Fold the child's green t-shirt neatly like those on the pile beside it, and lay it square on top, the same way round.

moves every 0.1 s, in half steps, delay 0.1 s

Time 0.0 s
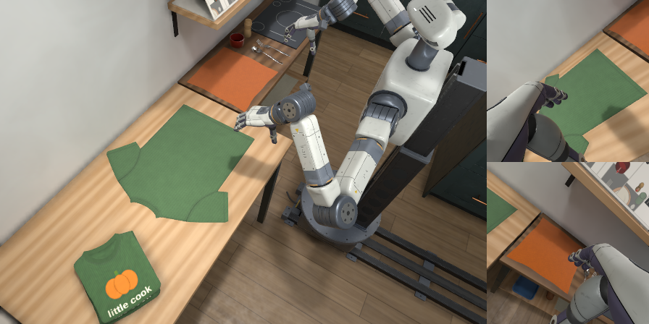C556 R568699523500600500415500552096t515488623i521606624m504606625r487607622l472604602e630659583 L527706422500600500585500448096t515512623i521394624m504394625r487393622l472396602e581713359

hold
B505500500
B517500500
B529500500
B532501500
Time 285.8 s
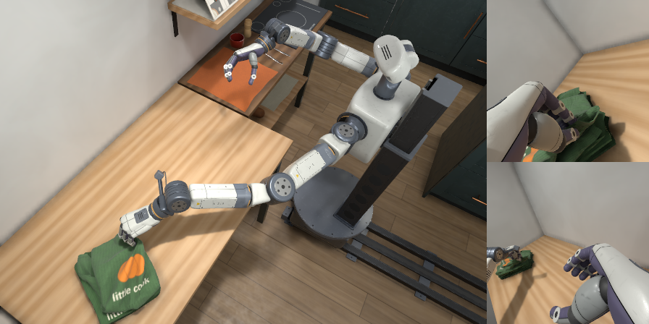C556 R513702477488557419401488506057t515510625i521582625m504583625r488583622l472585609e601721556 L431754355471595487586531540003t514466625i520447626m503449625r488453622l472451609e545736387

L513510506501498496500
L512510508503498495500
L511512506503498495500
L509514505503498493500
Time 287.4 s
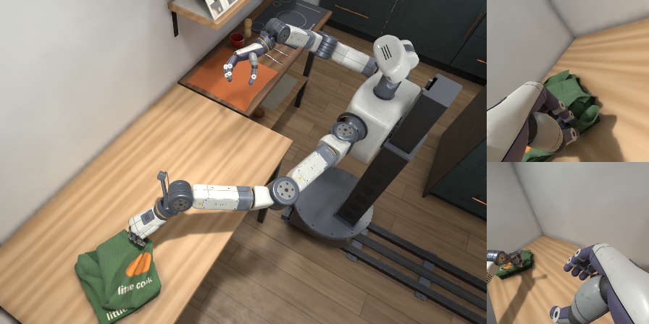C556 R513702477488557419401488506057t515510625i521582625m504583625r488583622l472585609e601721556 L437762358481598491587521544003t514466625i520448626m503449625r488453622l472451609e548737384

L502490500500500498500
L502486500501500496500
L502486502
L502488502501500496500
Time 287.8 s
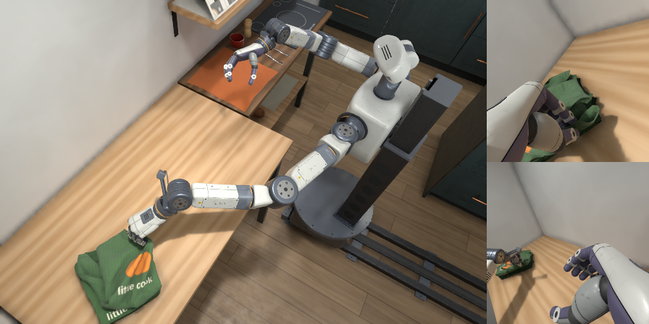C556 R513702477488557419401488506057t515510625i521582625m504583625r488583622l472585609e601721556 L437759358483598492588519544003t514466625i520448626m503449625r488453622l472451609e546736386

L504488501501500496500
L506492501503500495500
L507496503501500496500
L509502505501500496500
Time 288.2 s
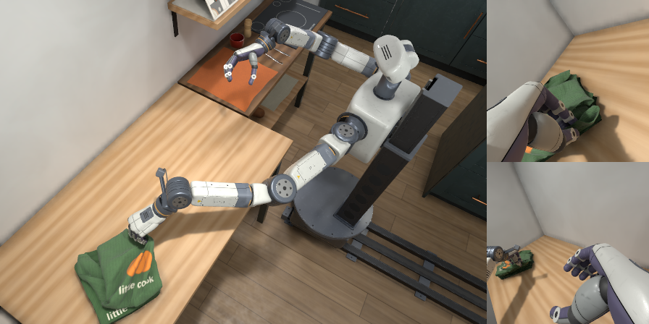C556 R513702477488557419401488506057t515510625i521582625m504583625r488583622l472585609e601721556 L438758358486599493588516544003t514466625i520448626m503449625r488453622l472451609e545736387

L509508505501500496500
L511514504503500493500
L509516503503500493500
L505516503503500495500
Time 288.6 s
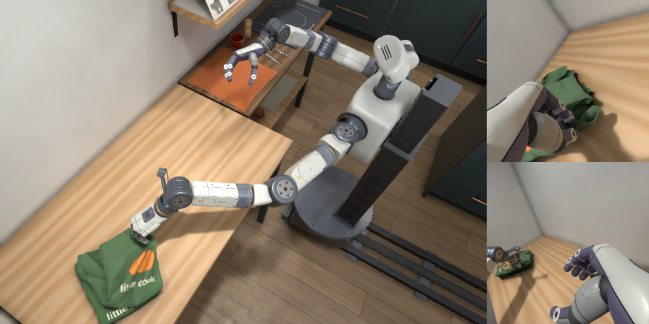C556 R513702477488557419401488506057t515510625i521582625m504583625r488583622l472585609e601721556 L440760359490599494589512544003t514466625i520448626m503449625r488453622l472451609e546736386

L502514502503498495500
L502514500503498495500
L500514500501500496500
L498512500501500496500
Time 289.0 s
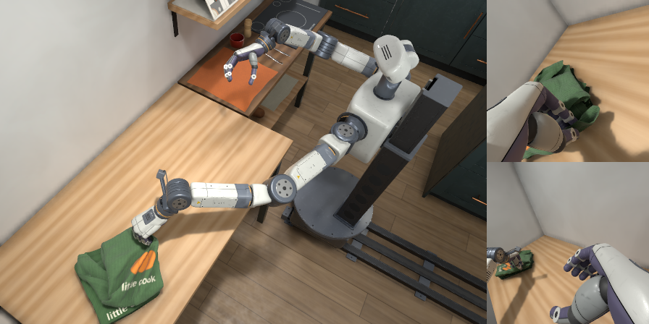C556 R513702477488557419401488506057t515510625i521582625m504583625r488583622l472585609e601721556 L441763359492600496589508545003t514466625i520448626m503449625r488453622l472451609e545736386

L498510500501500496500i499521491
L498510500
L498508498502500498500
Lt504465485m502509496
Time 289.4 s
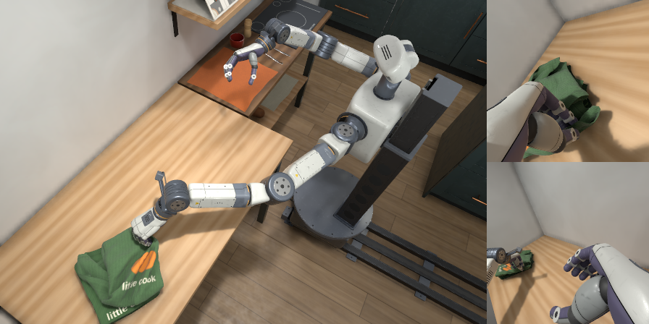C556 R513702477488557419401488506057t515510625i521582625m504583625r488583622l472585609e601721556 L441765359495600497589506545003t515466625i521448626m503449625r488453622l472451609e544736388

L498502500
hold
Lm501509495
hold
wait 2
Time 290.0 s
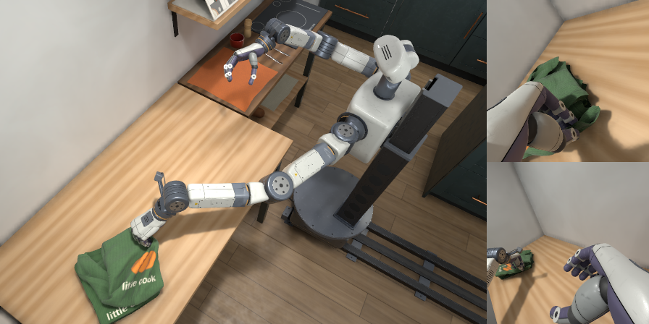C556 R513702477488557419401488506057t515510625i521582625m504583625r488583622l472585609e601721556 L440765359495600497589505545003t515466625i521448626m503449626r488453622l472451609e543736389

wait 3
L500500498
L498498498498500502500
L495498497
L495498497498498502500
L493498497499498504500
L493498497497498505500
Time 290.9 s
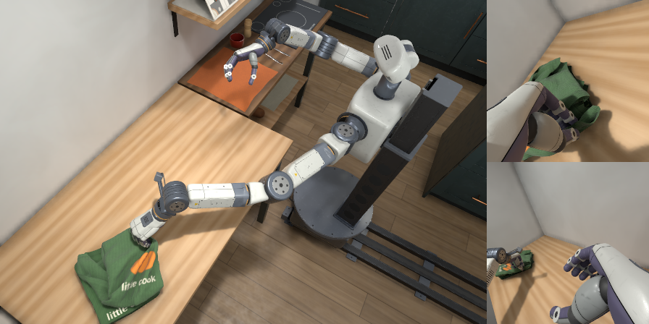C556 R513702477488557419401488506057t515510625i521582625m504583625r488583622l472585609e601721556 L439765359494600496589507546003t515466625i521448626m503449626r488453622l472451609e543736389

L493498495497498505500
L491498495499498504500
L491498493499498504500
L491498493497496505500
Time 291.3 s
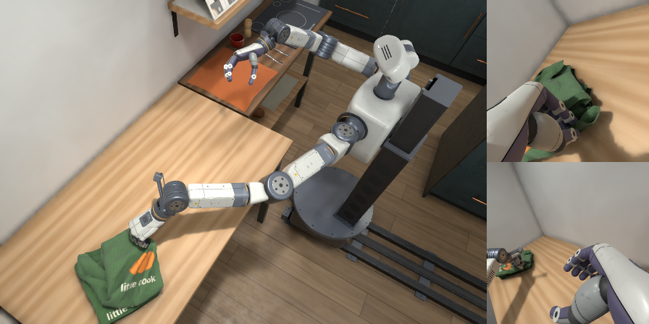C556 R513702477488557419401488506057t515510625i521582625m504583625r488583622l472585609e601721556 L438764358490599495588511546003t515466625i521448626m503449626r488453622l472451609e542736390

L491498495497496505500
L491498495497498507500
L491498495497498507500
L491496493497498505500
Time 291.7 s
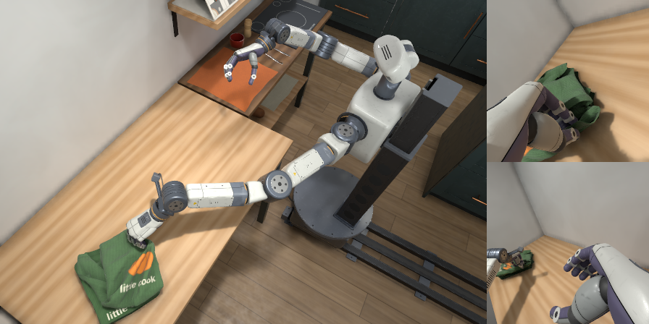C556 R513702477488557419401488506057t515510625i521582625m504583625r488583622l472585609e601721556 L436764357487599493587515548003t515466625i521448626m503449626r488453622l472451609e542736390

L491496493497498505500
L491498495497496505500
L491500493497496507500
L489500494497498507500
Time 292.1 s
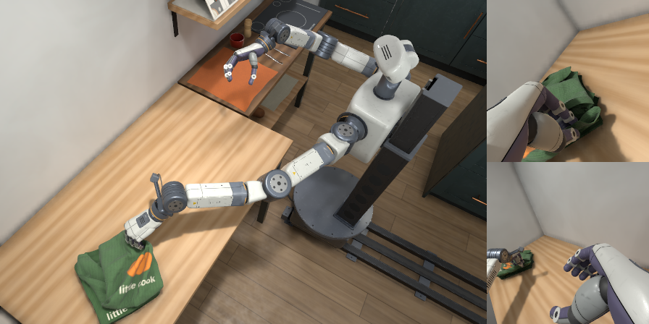C556 R513702477488557419401488506057t515510625i521582625m504583625r488583622l472585609e601721556 L434763355484598490585519549003t515466625i521448626m503449626r488453622l472451609e542736391

L491500493497498505500
L491500495497498505500
L491500495497498505500
L493500493497498505500
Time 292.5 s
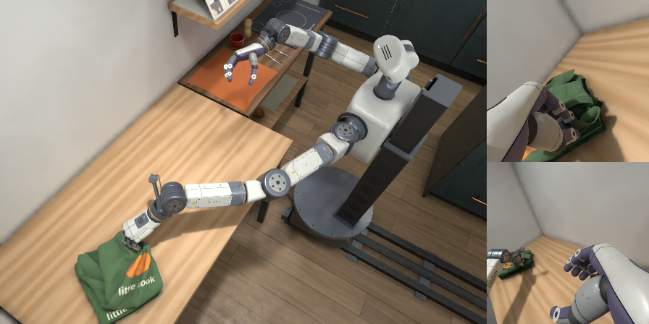C556 R513702477488557419401488506057t515510625i521582625m504583625r488583622l472585609e601721556 L432763354480597488583524550003t515466625i521448626m503449626r488453622l472451609e541736392

L493500493497498505500
L493500495499498504500
L493500495499498504500
L493500497499498504500
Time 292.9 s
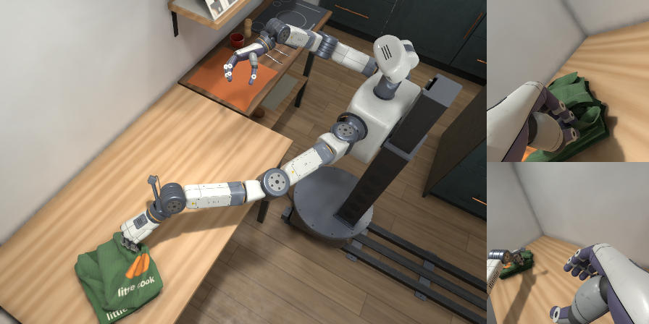C556 R513702477488557419401488506057t515510625i521582625m504583625r488583622l472585609e601721556 L430763353478596486582526551003t514466625i521448626m503449626r488453622l472451609e540736392

L493502497498498502500
L495502497498498502500
hold
L500500498
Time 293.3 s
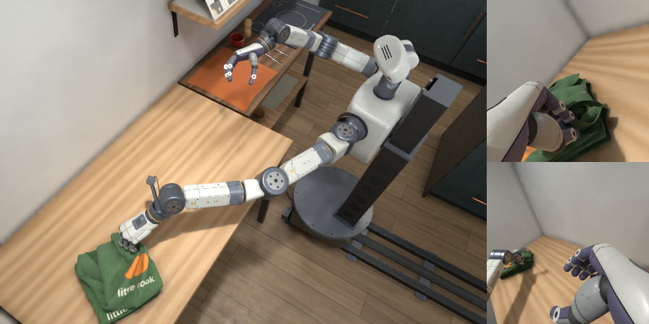C556 R513702477488557419401488506057t515510625i521582625m504583625r488583622l472585609e601721556 L429763352476596485581529552003t514466625i521448626m503449626r488453622l472451609e540737393

hold
hold
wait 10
L500496498498500502500
L500492498
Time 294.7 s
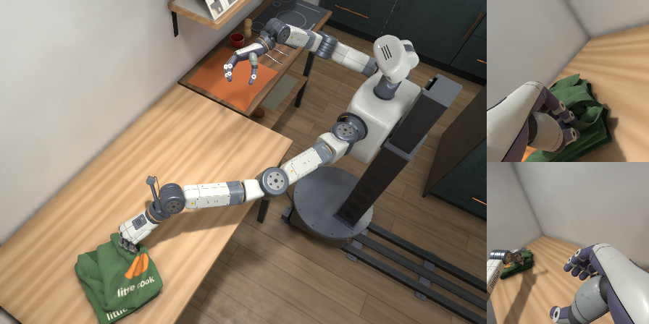C556 R513702477488557419401488506057t515510625i521582625m504583625r488583622l472585609e601721556 L429763352476596484580529552003t514466625i521448626m503449626r488453622l472451609e540737393

L500488498498502502500
L498484500497502505500
L498482500497502505500
L498480498497502505500
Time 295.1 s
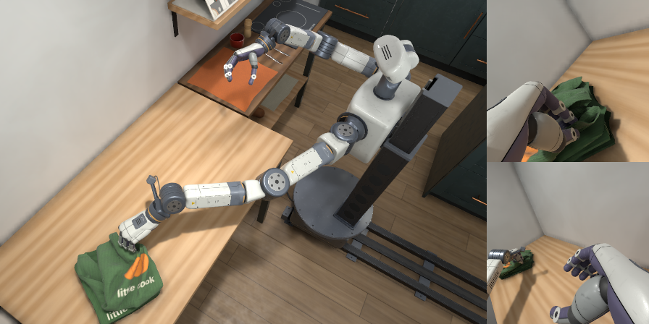C556 R513702477488557419401488506057t515510625i521582625m504583625r488583622l472585609e601721556 L429760352473595483580532550003t514466625i521448626m503449626r488453622l472451609e541736392

L497480496497502505500
L499480496497502505500
L499480496497502507500
L497480494497500507500
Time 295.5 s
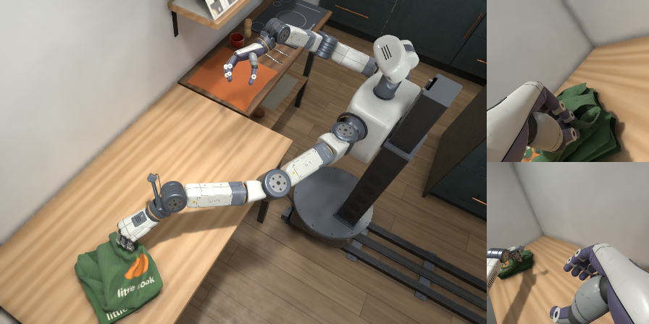C556 R513702477488557419401488506057t515510625i521582625m504583625r488583622l472585609e601721556 L428756351470594481580535549003t515466625i521448626m503449626r488453622l472451609e541736391

L495482497497500505500
L496484499497502505500
L498486498497502505500
L499488496
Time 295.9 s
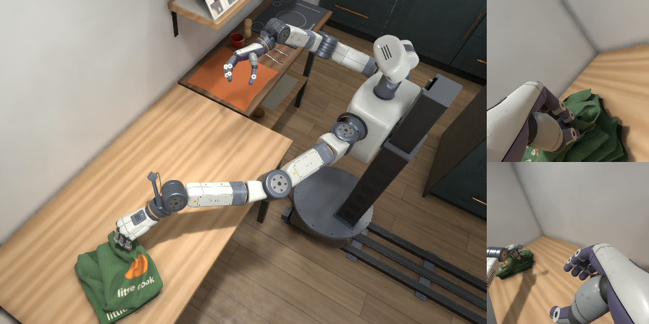C556 R513702477488557419401488506057t515510625i521582625m504583625r488583622l472585609e601721556 L428752350466592480579539547003t515466625i521448626m503449626r488453622l472451609e542736391

hold
hold
hold
hold
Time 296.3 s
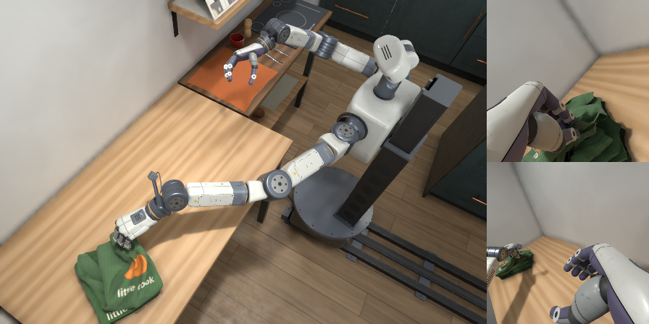C556 R513702477488557419401488506057t515510625i521582625m504583625r488583622l472585609e601721556 L427751350465591479579540547003t515466625i521448626m503449626r488453622l472451609e542736391

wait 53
L500496500
L502492500502500498500
L504488499503502495500
L504486497503502493500
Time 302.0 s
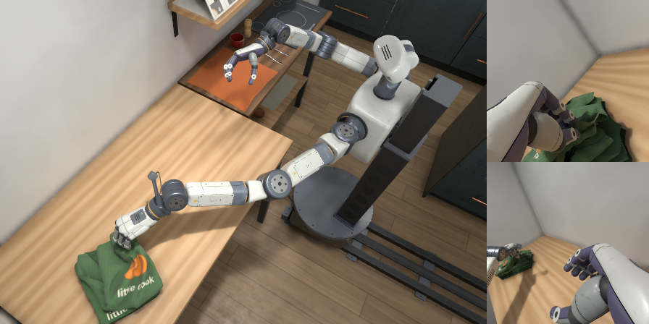C556 R513702477488557419401488506057t515510625i521582625m504583625r488583622l472585609e601721556 L428750350466592479579540547003t515466625i521448626m503449626r488453622l472451609e541735391

L504484497503500493500
L504486501505500493500
L506486501505500493500
L508488501505502491500
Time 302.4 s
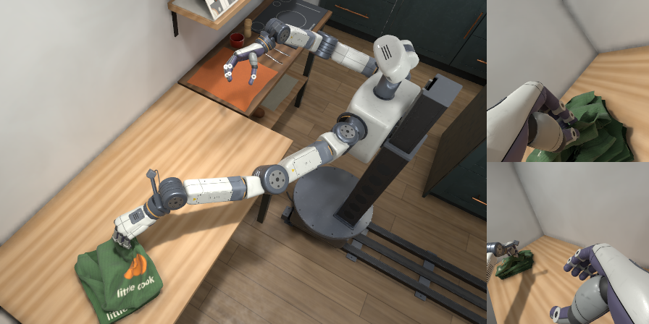C556 R513702477488557419401488506057t515510625i521582625m504583625r488583622l472585609e601721556 L429747350470594482581535547003t515466625i521448626m503449626r488453622l472451609e538732395

L511490502505502491500
L511492504505502491500
L513494504505500491500
L513496506505500491500
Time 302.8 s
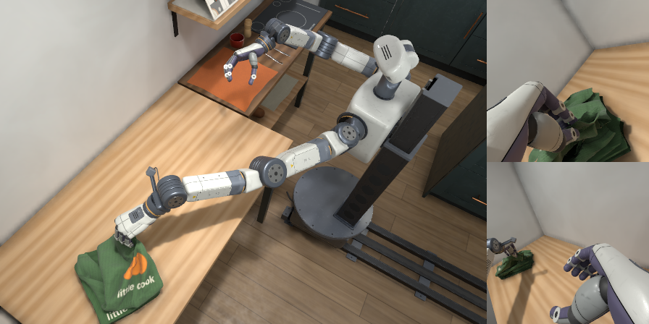C556 R513702477488557419401488506057t515510625i521582625m504583625r488583622l472585609e601721556 L431745350476596486584528547003t515466625i521448626m503449626r488453622l472451609e536727400

L515500506505500491500
L513502506505502491500
L513502504503502493500
L511502506503502493500
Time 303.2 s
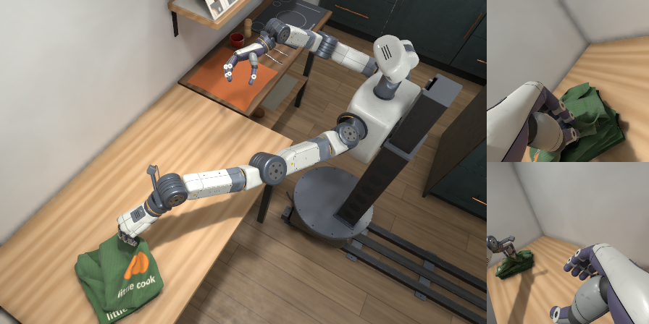C556 R513702477488557419401488506057t515510625i521582625m504583625r488583622l472585609e601721556 L434745351482598490585521548003t515466625i521448626m503449626r488453622l472451609e536724401

L511504504503500493500
L507502507503500495500
hold
hold
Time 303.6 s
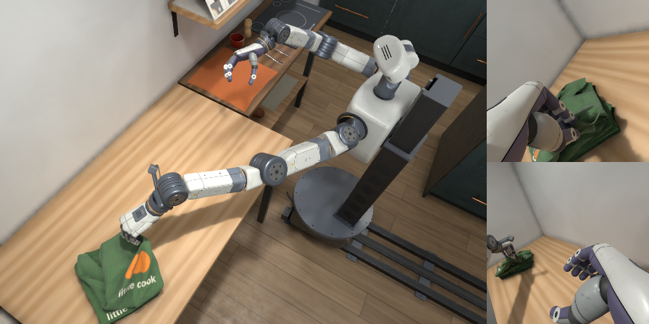C556 R513702477488557419401488506057t515510625i521582625m504583625r488583622l472585609e601721556 L436746353486599492587516547003t515466625i521448626m503449626r488453622l472451609e537725399

hold
hold
hold
L503502504
L503506508502500500500
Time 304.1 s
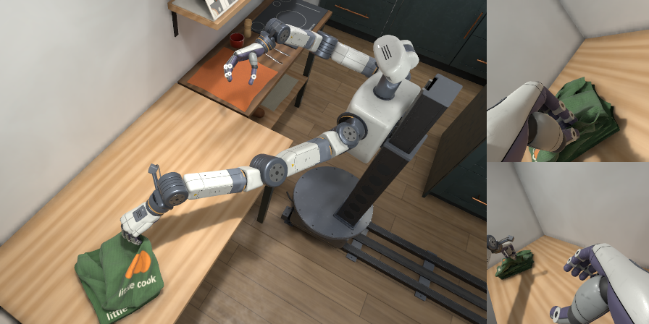C556 R513702477488557419401488506057t515510625i521582625m504583625r488583622l472585609e601721556 L436746353486599492587516547003t515466625i521448626m503449626r488453622l472451609e537725399

L505512507502500498500
L504514512502500498500
L506516511502498498500
L506518511
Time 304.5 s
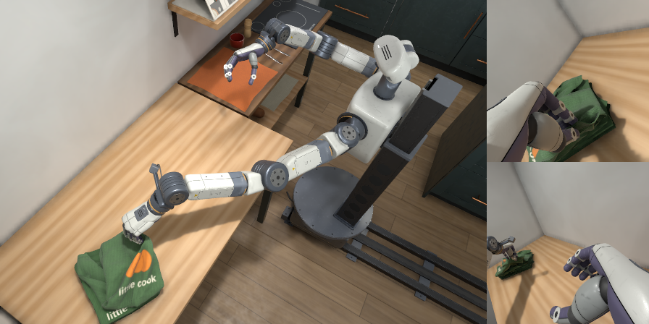C556 R513702477488557419401488506057t515510625i521582625m504583625r488583622l472585609e601721556 L437748355487599493587515548003t515466625i521448626m503449626r488453622l472451609e538729396

L504520512502500498500
L504520512504500497500
L502522510504500497500
L501522506502500498500
